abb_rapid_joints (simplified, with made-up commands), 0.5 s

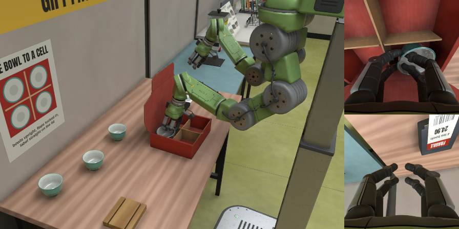R joints 17 -4 38 95 138 126 40, 551 -326 219, 46 -8 -89, 18 98 0, 14, tips 19 -15 146, 18 15 146, -18 15 146, -18 -15 147. L joints -18 -24 56 67 30 -107 -43, 475 89 57, 20 1 -98, 8 100 2, 0, tips 18 8 145, 18 -6 145, -18 -8 145, -18 6 146. Torso joints 781. Base. Camera -55 1131 830, 39 -77 -51, -89 -46 3
T_ROB_R: MoveAbsJ [16.8,-4.5,38.2,95.1,138.3,126.4,40.3], v10, fine, tool0;
T_ROB_R: g_MoveTo 14.5;
T_ROB_R: Set_thumb [18.7,-15.4,146.4];
T_ROB_R: Set_index [18.4,15.1,146.3];
T_ROB_R: Set_middle [-18.4,15.0,146.4];
T_ROB_R: Set_ring [-18.4,-14.8,147.0];
T_ROB_L: MoveAbsJ [-17.9,-23.8,56.0,67.1,30.0,-106.8,-43.1], v10, fine, tool0;
T_ROB_L: g_MoveTo 0.0;
T_ROB_L: Set_thumb [18.2,7.6,145.2];
T_ROB_L: Set_index [18.4,-5.8,145.3];
T_ROB_L: Set_middle [-18.4,-7.9,145.0];
T_ROB_L: Set_ring [-18.4,6.0,145.6];
Set_torso [780.6];
Set_base [0.0,0.0,0.0];

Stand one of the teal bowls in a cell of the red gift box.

T_ROB_R: MoveAbsJ [16.7,-4.4,38.1,95.0,138.3,126.4,40.4], v10, fine, tool0;
T_ROB_R: g_MoveTo 14.6;
T_ROB_R: Set_thumb [18.7,-15.6,146.4];
T_ROB_R: Set_index [18.4,15.2,146.3];
T_ROB_R: Set_middle [-18.4,15.1,146.4];
T_ROB_R: Set_ring [-18.4,-14.7,147.0];
T_ROB_L: MoveAbsJ [-17.7,-23.6,55.4,67.0,29.5,-105.8,-43.6], v10, fine, tool0;
T_ROB_L: Set_thumb [18.7,-7.5,136.6];
T_ROB_L: Set_index [17.9,15.8,132.7];
T_ROB_L: Set_middle [-18.9,13.3,132.5];
T_ROB_L: Set_ring [-18.9,-16.1,131.6];
Set_base [0.0,0.1,0.0];
